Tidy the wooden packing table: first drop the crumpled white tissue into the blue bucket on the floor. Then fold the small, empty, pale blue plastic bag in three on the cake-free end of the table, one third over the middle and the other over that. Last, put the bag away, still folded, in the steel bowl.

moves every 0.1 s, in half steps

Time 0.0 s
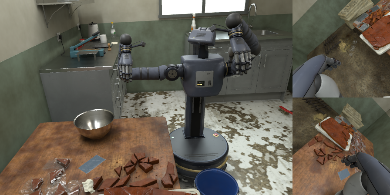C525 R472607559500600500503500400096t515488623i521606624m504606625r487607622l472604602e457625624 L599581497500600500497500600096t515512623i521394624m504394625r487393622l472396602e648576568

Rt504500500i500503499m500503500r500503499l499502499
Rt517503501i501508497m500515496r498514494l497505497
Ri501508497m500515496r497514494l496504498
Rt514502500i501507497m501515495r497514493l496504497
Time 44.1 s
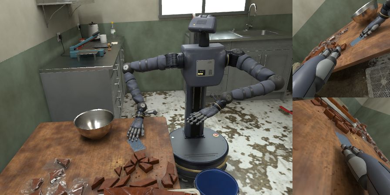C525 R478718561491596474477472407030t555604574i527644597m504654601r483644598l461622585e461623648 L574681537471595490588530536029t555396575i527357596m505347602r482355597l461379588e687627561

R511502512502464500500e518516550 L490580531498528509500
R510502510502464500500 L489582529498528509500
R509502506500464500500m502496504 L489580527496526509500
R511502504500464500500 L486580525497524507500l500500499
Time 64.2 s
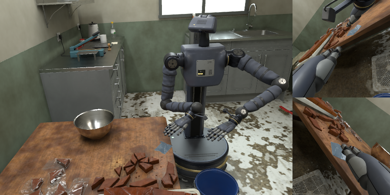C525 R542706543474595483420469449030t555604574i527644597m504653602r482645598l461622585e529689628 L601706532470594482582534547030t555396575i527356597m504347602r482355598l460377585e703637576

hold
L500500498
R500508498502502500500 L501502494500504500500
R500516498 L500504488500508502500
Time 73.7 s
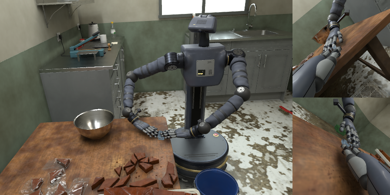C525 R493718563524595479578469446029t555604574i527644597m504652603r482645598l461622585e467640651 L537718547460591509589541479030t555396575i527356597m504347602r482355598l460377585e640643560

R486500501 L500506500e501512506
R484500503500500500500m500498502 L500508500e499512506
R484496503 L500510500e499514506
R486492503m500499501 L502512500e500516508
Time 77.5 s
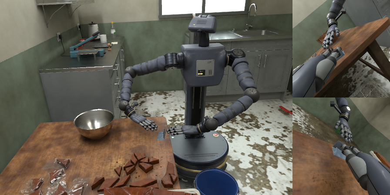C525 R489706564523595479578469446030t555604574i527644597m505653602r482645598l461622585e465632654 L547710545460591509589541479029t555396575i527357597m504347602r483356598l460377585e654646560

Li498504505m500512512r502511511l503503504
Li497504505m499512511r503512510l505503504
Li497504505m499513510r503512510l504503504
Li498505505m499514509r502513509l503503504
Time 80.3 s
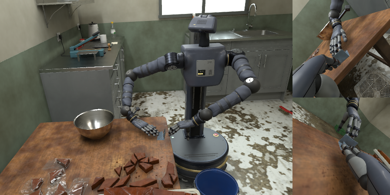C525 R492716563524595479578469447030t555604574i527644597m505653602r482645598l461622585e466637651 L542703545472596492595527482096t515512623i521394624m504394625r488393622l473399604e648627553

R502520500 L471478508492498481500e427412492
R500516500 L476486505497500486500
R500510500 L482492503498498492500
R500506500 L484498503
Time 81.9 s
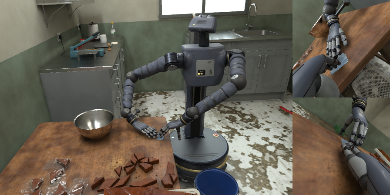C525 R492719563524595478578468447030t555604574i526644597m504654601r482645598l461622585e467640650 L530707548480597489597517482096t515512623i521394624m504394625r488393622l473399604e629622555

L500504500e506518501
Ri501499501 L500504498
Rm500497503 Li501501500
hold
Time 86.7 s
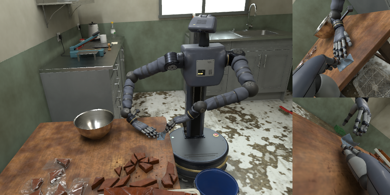C525 R492719563524595478578468447030t555604574i527644597m504654602r482645598l461622585e467640650 L539697545480597489597517483096t519510624i521393624m504393625r488393622l472398604e648633555

Lt551421468i505469477m500465485r496473486l493486490
Lt513414454i504478482m501469484r496470480l490482485
Lt485438463m501480487r497481486l491484485
Lt478468482i501494494m500489490r499491492l494492491
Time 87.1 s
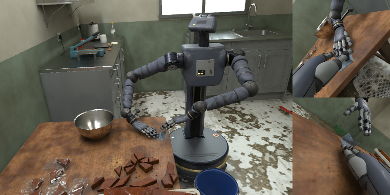C525 R492719563524595478578468447030t555604574i527644597m504654602r482645598l461622585e467640650 L539697545480597489597517483036t571408581i526363604m504352608r483360603l463383592e648633555

Rm500495505 Lt489490495r499495494l497496495
Lt492496499i501496496l499497496
L508508500506502497500t495497499i500500499
L523520502513502493500t499499499i500500499
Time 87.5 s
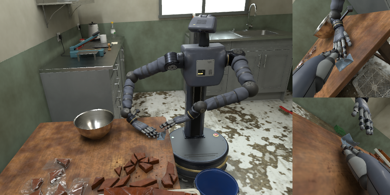C525 R492719563524595478578468447030t555604574i527644597m504653602r482645598l461622585e467640650 L540697545481598491597517482029t557397575i526359600m504347602r482355597l461381590e648634555

L533532504517504493500t499499499i500500499l499497497
L533538504515504493500t501500500i501496495
L523538502511502496500t499499500l499497496
L504534501
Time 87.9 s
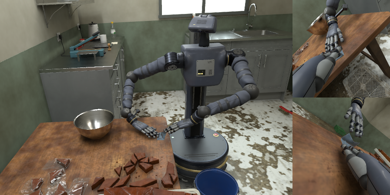C525 R492719563524595478578468447030t555604574i527644597m504653602r482645598l461622585e467640650 L547705547486599502597514482028t557397574i527360602m504347602r482355597l461378587e650640557

L492526502t501500500l500500499
Rm500496505 L485514505t499500500l500500499
L483510505t499500500i500497496l500500499
L484512503l499497496
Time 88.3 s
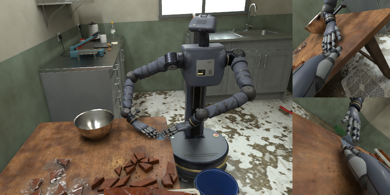C525 R492719563524595478578468447030t555604574i527644597m504654602r482645598l461622585e467640650 L544709547486599502597514482028t557397574i527360601m504347602r482355597l461381590e647642558

L488514502t500499500e485518509
L490514502t499499500e490524512
L494514501t501500500e492524512
L498514500e494520509
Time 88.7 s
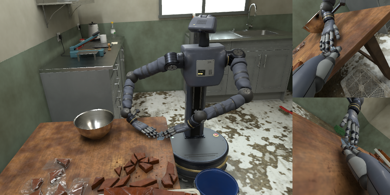C525 R492719563524594478578468447030t555604574i527644597m504654602r482645598l461622585e467641650 L542712548486599503597514482028t556396574i526360601m504347602r482355597l461380589e645647561

Rm500495504 L500512500e496518509
L500508500t501500500e498516509
L502506500e499512506
L504504499t498499500e503506504
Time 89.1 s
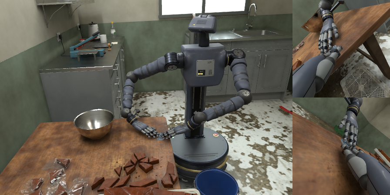C525 R492719563524595478578468447030t555604574i527644597m504653602r482645598l461622585e467640650 L542714548486599502597514482029t558397574i526359601m504347602r482355597l461380588e644650563

L506500497t497499500i500497496e504502501
Rm500496505 L508500498t497499500i500500499
Lt499500500i500497496
Rm500496505 Lt501500500
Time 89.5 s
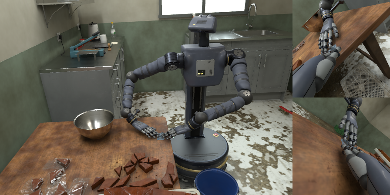C525 R492719563524595478578468447030t555604574i527644597m504653602r482645598l461622585e467640650 L543714548486599502597514482027t554396574i526360601m504347602r482355597l461380588e646650563

Li501496494
Li500501500
Li501498497
Li501497496
L502502498500500498500i501496494
hold
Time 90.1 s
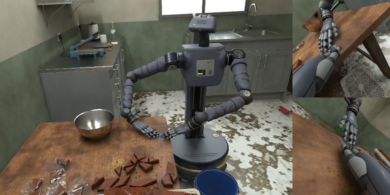C525 R492719563524595478578468447030t555604574i527644597m504653602r482645598l461622585e467640650 L543714547486599502597514482028t556396574i527359600m504347602r482355597l460379588e645650563

L500500500i500497496
Li500501500
hold
Li500501500m501500501
Li500496495
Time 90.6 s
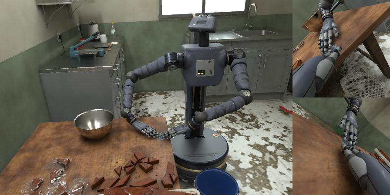C525 R492719563524595478578468447030t555604574i527644597m504653602r482645598l461622585e467640650 L543714547486599502597514482028t556396574i526360601m505346602r482355597l460379588e645650563

Li500495493
Li501495493m500499499
Li500500499m499499498
hold
L498508502502498510500i500501500
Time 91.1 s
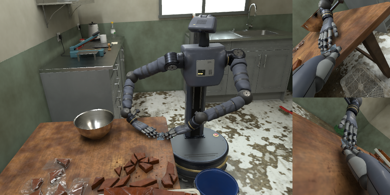C525 R492719563524595478578468447030t555604574i527644597m504653602r482645598l461622585e467640650 L543714547486599502597514482028t556396574i526359601m504346602r482355597l460379588e645650563

L497518505504496520500i501497495
Rm501496505 L495524507505494526500i501496494m500499498
L495526507503492526500i501496494m500498497
L496524503502494522500i500500499m500498497
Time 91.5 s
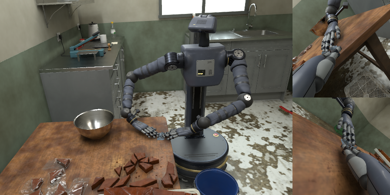C525 R492719563524595478578468447030t555604574i527644597m505654602r482645598l461622585e467640650 L542718549469595504594531487028t556396574i527358600m504348604r482355597l460379588e649660569

L496520503501496516500
Rm500496504 L498518500502498510500m500498496
L500518500i500500499m500498496
L500518500i500500499m500498495
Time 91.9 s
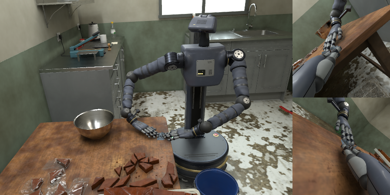C525 R492719563524595478578468447030t555604574i527644597m504653602r482645598l461622585e467640650 L541721549459591505591541489029t556396574i527358598m504347603r482355597l460379588e649666575

L502518500i500500498m500497493
Li500500497m500497493
L500512500499500494500i500500497m500500499
Li500501498m500504506r500502502l500499498
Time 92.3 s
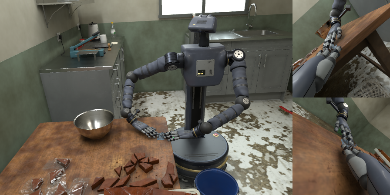C525 R492719563524595478578468447030t555604574i527644597m504653602r482645598l461622585e467640650 L541723549459591504590541489032t556396574i527355593m504344596r482353595l460378586e649666576

L500508500r500503504l500499498
Li500499498m500503505
Li500498499m500503505r500504505l500499497
Li500501504m500504506l499499497
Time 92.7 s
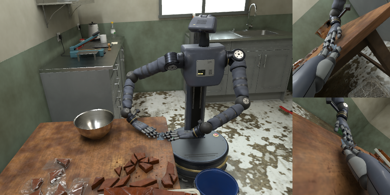C525 R492719563524595478578468447030t555604574i527644597m504653602r482645598l461622585e467640650 L541722549459591504590541489032t556396574i527354591m504344598r482353595l461378586e649666576

Li500503506r500504506l499499497
Lm500505507r500505506l499499497
Ll500499496
Li500502503m500506507l500498495
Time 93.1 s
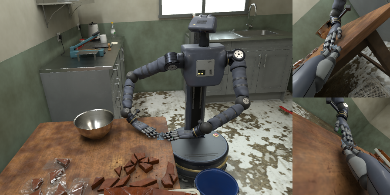C525 R492719563524595478578468447030t555604574i527644597m504653602r482645598l461622585e467640650 L541722549458591504590542489031t556396574i527355595m504345600r482354596l460377586e649667576

Li500503503r500505505l500499498
L502506500i500503503r500505505l500500501
Rm501497504 L502498500500500490500i500503503r500505505
L504490497500502488500m501506506
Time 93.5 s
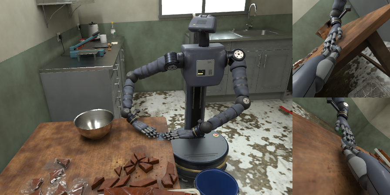C525 R492719563524595478578468447030t555604574i527644597m504654602r482645598l461622585e467640650 L541721549460591504591541489029t556396574i527357597m504346602r482356598l460377584e650666575

Rm501496504 L503482495500502490500m501505505
Rm501496503 L502482491500502492500i500499500
Rm500496504 L499484484500504492500i500499499m500502501r500498498
L497492484499504494500i500499499m500498497r500496496
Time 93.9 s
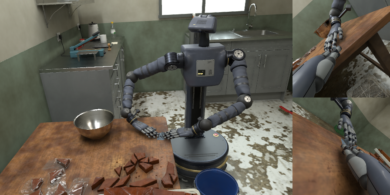C525 R492719563524595478578468447030t555604574i527644597m505653601r482645598l461622585e467640650 L541718547465594505593535487027t556396574i527356597m505351607r482359601l460377585e649661571

L494502489500504498500m500496496
L493510495i500501500
Rm500496504 L496516499500500502500m500498498
L498518500
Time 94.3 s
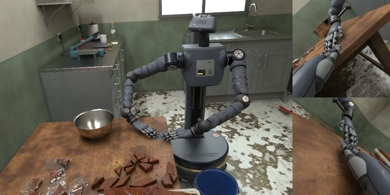C525 R492719563524595478578468447030t555604574i527644597m505654602r482645598l461622585e467640650 L540719546466594505593535485027t556396574i527359601m505347602r482355598l460377585e646662571

Rm500496504 L500518502500500502500
L500518500i500500499
L500518500i500500499
Li500500498e495494493
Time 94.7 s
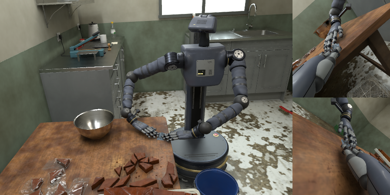C525 R492719563524595478578468447030t555604574i527644597m504653602r482645598l461622585e467640650 L540721546462592506591538486030t556396574i526356597m505346600r482355597l460377585e645664573

L500512500499500494500i501500498m499501502
Li501500497
Li501500497m500503503
Li501500497m500504504r500502502
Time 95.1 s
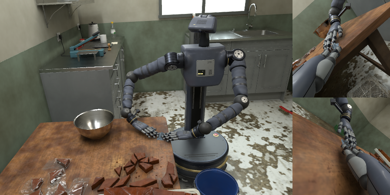C525 R492719563524595478578468447030t555604574i527644597m504653602r482645598l461622585e467640650 L540722546462593505591538485031t556396574i527355594m504344599r482353595l460377585e645663572

L502508500i501501499m500505505
Li500502503m500505506r500503504
Li499501504m500506507
Rm500497505 Lm500506508r500504504
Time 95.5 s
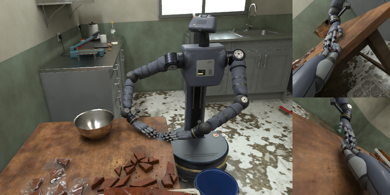C525 R492719563524595478578468447030t555604574i527644597m504653602r482645598l461622585e467640650 L540721546463593505591538485031t556396574i527355594m504344599r482354596l460377585e645663572

Li499502504m500506508r500504504
Lm500507508r500504504
Rm501497503
Rm501498502 Lr500503504
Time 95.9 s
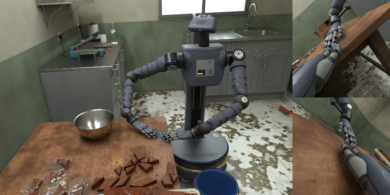C525 R492719563524595478578468447030t555604574i527644597m504654602r482645598l461622585e467640650 L539721546462592505591538485030t556396574i527356596m504345600r482355597l460377585e645663572

Rm501497503 Li500502503m500507507
Rm501496504 Lm500507508
Li500503503m500508508r501503504
Li500501501
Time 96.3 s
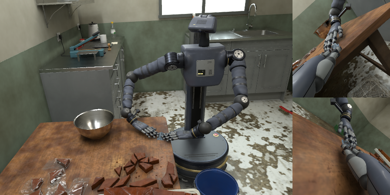C525 R492719563524595478578468447030t555604574i527644597m505654602r482645598l461622585e467640650 L539721546462592505591538485030t556396574i527356597m504346601r482355598l460377585e645663572

Li500501501
Rm500496504 Li500502502r501502502
Lm500508508r501503503
L504506499i499503502r501503502
L504500499m500508509
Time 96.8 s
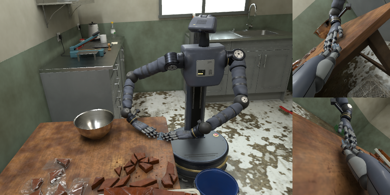C525 R492719563524595478578468447030t555604574i527644597m504653602r482645598l461622585e467640650 L539721546462592505591538485029t556396574i527357597m504347602r483356598l460377585e646663572

Rm500496505 L504496499
L502492500i500501502r500501501
L500486500i501498499r499499499
L500478500m501504504r499498498
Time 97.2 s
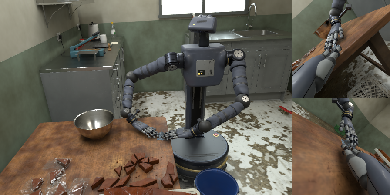C525 R492719563524595478578468447030t555604574i527644597m504654602r482645598l461622585e467640650 L540718546464593505592536485026t556396574i526358598m504351607r483358599l460377585e647661570

L502470500499500496500m501501501
L506464499499500496500m500495495r500498499
L516460497499500494500m500494494
L523456493500500492500m499495495
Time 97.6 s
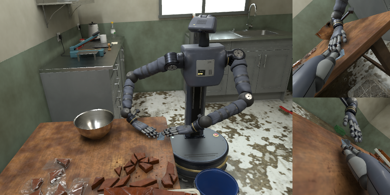C525 R492719563524595478578468447030t555604574i527644597m504654602r482645598l461622585e467640650 L541711546467594505593533485028t556396574i527357597m505349605r482354597l460377585e650655566

L527460493500500492500
L527468495498500492500
L520482496499500494500m500498498
Rm500495505
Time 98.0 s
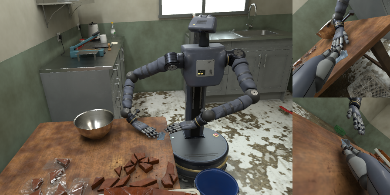C525 R492719563524595478578468447030t555604574i527644597m504653602r482645598l461622585e467640650 L547704544472596504595528485029t556396574i527357597m504346602r482355598l460377585e656648561

L502500500
hold
hold
R500500500 L514498497
R498496500m500496504 L533494494
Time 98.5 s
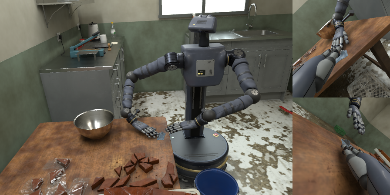C525 R492719563524595478578468447030t555604574i527644597m504653602r482645598l461622585e467640650 L547704544472596504595528485030t556396574i527357597m504346602r482355598l460377585e657648561

R498492500 L555490487500498500500
R498486500 L572486484
R496478501 L586484481500498500500
R492470502m500502498 L592482482500498498500
